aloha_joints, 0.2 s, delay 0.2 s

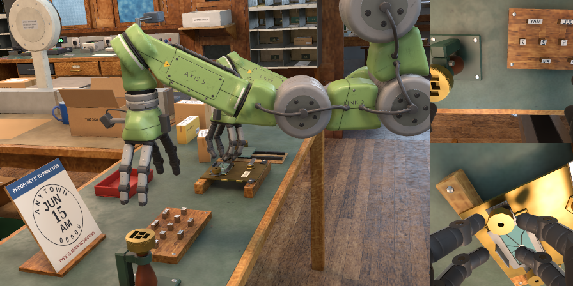R joints 9 -9 54 68 139 140 -34, 512 -215 66, 9 20 -98, -91 41 0, 29, tips 18 -23 147, 18 22 147, -18 21 146, -18 -21 146. L joints 12 -17 94 41 74 -164 152, 483 285 185, 0 0 -100, 0 -100 0, 126, tips 18 74 147, 18 -74 147, -18 -74 147, -18 74 147. Torso joints 802. Base. Camera 54 1066 535, 34 -89 -30, -94 -33 -7
[0.213, -0.288, 1.638, 0.712, 1.297, -2.863, 2.655, 1.00, 0.018, 0.074, 0.147, 0.018, -0.074, 0.147, -0.018, -0.074, 0.147, -0.018, 0.074, 0.147, 0.164, -0.161, 0.937, 1.189, 2.431, 2.436, -0.593, 0.23, 0.018, -0.023, 0.147, 0.018, 0.022, 0.147, -0.018, 0.021, 0.146, -0.018, -0.021, 0.146, 0.802, 0.000, 0.000, 0.000]

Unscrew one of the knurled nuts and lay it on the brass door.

[0.213, -0.287, 1.637, 0.712, 1.296, -2.863, 2.654, 1.00, 0.018, 0.074, 0.147, 0.018, -0.074, 0.147, -0.018, -0.074, 0.147, -0.018, 0.074, 0.147, 0.099, -0.151, 0.754, 1.443, 2.350, 2.316, 0.471, 0.22, 0.018, -0.022, 0.147, 0.018, 0.022, 0.147, -0.018, 0.021, 0.146, -0.018, -0.022, 0.146, 0.802, 0.000, 0.000, 0.000]
